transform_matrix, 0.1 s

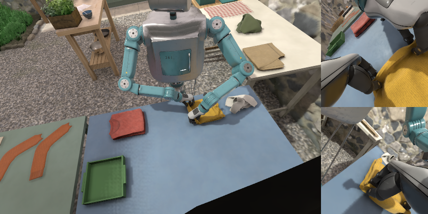R 303 78 22, -3 16 -99, -17 97 16, 3, tips 15 32 125, 22 49 125, 3 50 125. L 436 106 19, -3 15 -99, -23 96 15, 4, tips 14 -33 124, 20 -52 125, 3 -51 126. Base. Camera 996 -8 938, -60 -11 -80, -2 99 -12
right matrix: -0.984 -0.174 -0.029 0.303 -0.177 0.971 0.161 0.078 0.000 0.163 -0.987 0.022; gripper: 0.003; thumb: 0.015 0.032 0.125; index: 0.022 0.049 0.125; middle: 0.003 0.050 0.125
left matrix: -0.974 -0.226 -0.035 0.436 -0.229 0.962 0.149 0.106 0.000 0.153 -0.988 0.019; gripper: 0.004; thumb: 0.014 -0.033 0.124; index: 0.020 -0.052 0.125; middle: 0.003 -0.051 0.126
base: 0.000 0.000 0.000

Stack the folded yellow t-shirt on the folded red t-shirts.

right matrix: -0.984 -0.173 -0.032 0.303 -0.176 0.972 0.155 0.076 0.004 0.158 -0.987 0.018; gripper: 0.000; thumb: 0.020 0.070 0.108; index: 0.018 0.025 0.112; middle: 0.005 0.038 0.118
left matrix: -0.973 -0.227 -0.036 0.436 -0.229 0.962 0.149 0.106 0.001 0.153 -0.988 0.016; gripper: 0.000; thumb: 0.019 -0.069 0.108; index: 0.019 -0.032 0.115; middle: 0.005 -0.038 0.119
